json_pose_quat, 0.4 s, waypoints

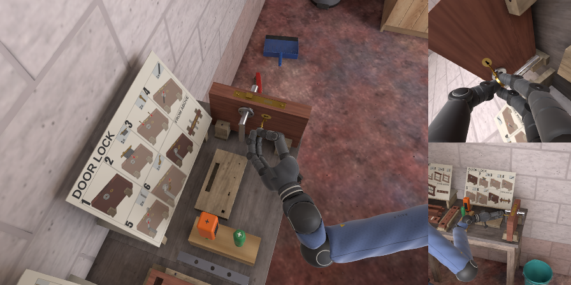R 776 -312 963, 96 -26 -10, 11 69 -71, 0, tips 0 -8 176, 15 8 178, -15 4 176. Base. Camera 471 18 1769, 40 -23 -89, -58 -81 -5
{"arm": {"position": [0.776, -0.312, 0.963], "rotation": [0.580, -0.198, 0.714, -0.340], "gripper": 0.000, "thumb": [0.000, -0.008, 0.176], "index": [0.015, 0.008, 0.178], "middle": [-0.015, 0.004, 0.176]}, "base": [0.000, 0.000, 0.000]}

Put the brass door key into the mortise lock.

{"arm": {"position": [0.778, -0.314, 0.963], "rotation": [0.587, -0.190, 0.713, -0.334], "thumb": [0.000, -0.002, 0.173], "index": [0.015, 0.000, 0.175], "middle": [-0.015, 0.001, 0.175]}}
